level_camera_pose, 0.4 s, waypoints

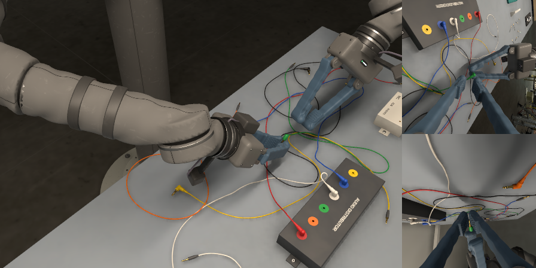R 148 550 453, 69 60 39, -55 9 83, 2. L 197 511 490, -60 68 -43, -74 -67 -2, 14. Camera 594, 0 75 66, 100 0 0
R537638363569560539445509583002 L549628373440568457426433498014

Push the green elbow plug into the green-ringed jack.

R537638364570560540447506585000 L547626371448576462423477560014
